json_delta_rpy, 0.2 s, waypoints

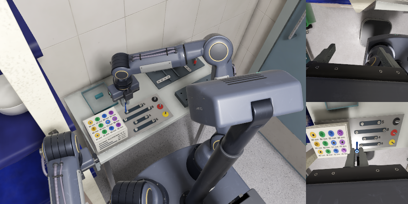R 411 42 1039, 0 0 -100, 1 -100 0, 9. L 191 312 1123, 0 0 -100, 0 -100 0, 110. Base. Camera -126 276 1944, 45 -31 -84, -52 -85 4

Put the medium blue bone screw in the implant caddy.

{"right": {"position": {"x": 0.1, "y": 58.0, "z": 3.2}, "rotation": {"roll": 0.3, "pitch": -0.2, "yaw": 0.0}, "grip": 0.00}, "left": {"position": {"x": 0.0, "y": 0.4, "z": -0.2}}}
